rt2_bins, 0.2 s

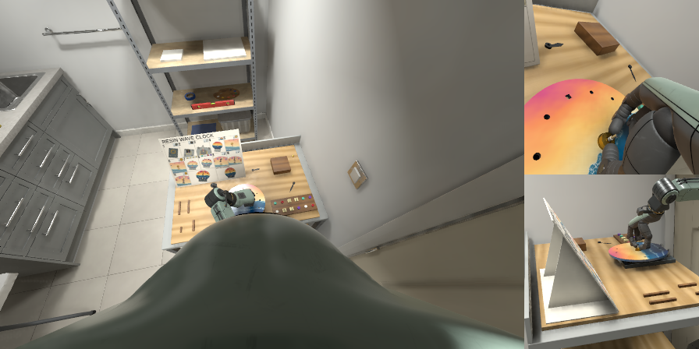R 487 73 59, 0 -1 -100, 43 -90 1, 6, tips 21 37 129, 26 71 130, 8 54 75, -13 52 67. Base. Camera 98 -3 968, 53 -2 -85, -4 -100 0

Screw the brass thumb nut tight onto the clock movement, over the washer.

0 128 128 128 128 128 128 238 128 127 128 127 129 128 128 128 128 128 128 128 128 128 128
